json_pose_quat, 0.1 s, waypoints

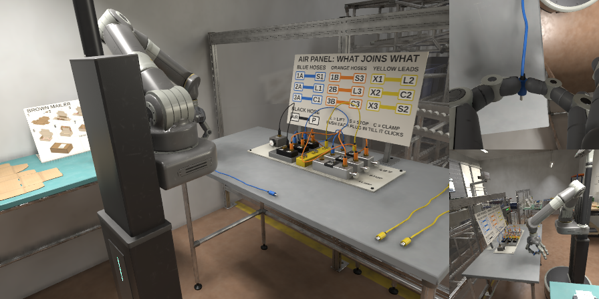R 380 376 78, -2 -4 -100, -97 24 1, 5, tips 0 -17 158, 30 102 173, 0 11 160, -30 98 175. Base. Camera -375 -801 521, 58 75 -32, 77 -63 -8
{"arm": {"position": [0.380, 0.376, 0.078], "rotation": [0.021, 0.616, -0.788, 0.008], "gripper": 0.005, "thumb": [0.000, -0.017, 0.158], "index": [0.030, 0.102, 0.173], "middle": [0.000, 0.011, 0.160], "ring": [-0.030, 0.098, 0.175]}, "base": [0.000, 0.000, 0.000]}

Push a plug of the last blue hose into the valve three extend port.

{"arm": {"position": [0.403, 0.341, 0.094], "rotation": [0.043, 0.533, -0.845, 0.021], "gripper": 0.000, "thumb": [0.000, -0.001, 0.147], "index": [0.030, 0.099, 0.174], "middle": [0.000, -0.016, 0.140], "ring": [-0.030, 0.095, 0.176]}, "base": [0.000, 0.000, 0.001]}
